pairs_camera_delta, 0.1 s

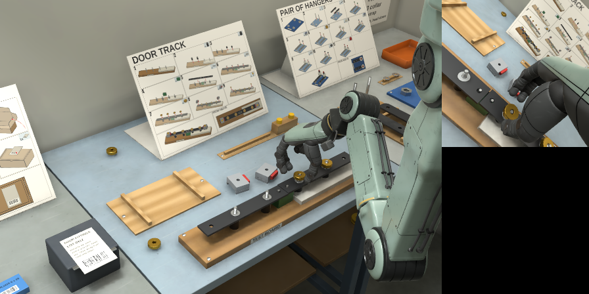R 192 62 1450, -4 82 57, -75 -40 53, 46, tips 19 23 148, 31 89 149, 8 88 150, -14 50 74. Base. Camera 1812, 4 -82 -57

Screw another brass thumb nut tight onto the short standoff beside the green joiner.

position x=-2 y=-1 z=+1 grip=+11 thumb thumb_x=+0 thumb_y=-5 thumb_z=+1 index index_x=+0 index_y=+4 index_z=+1 middle middle_x=+0 middle_y=+5 middle_z=+0 ring ring_x=+1 ring_y=-2 ring_z=+5 | base forward=+0 left=+0 turn_left=+0.0
